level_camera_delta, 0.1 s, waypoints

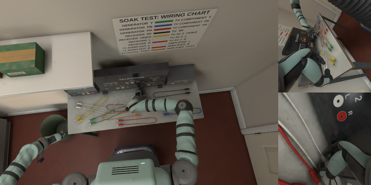R 25 1217 327, 40 91 6, -12 -1 99, 10, tips 14 23 90, 15 55 91, 6 37 62. L -458 1095 64, -16 91 37, -91 0 -41, 9, tips 15 -24 91, 15 -55 91, 5 -36 62. Base. Camera 1218, 0 96 28, 100 0 0

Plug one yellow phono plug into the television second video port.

R510463495500489500498t501503499i500498499m500500499 L534513520500499500501t500500500i500500500m500500500 B501499500
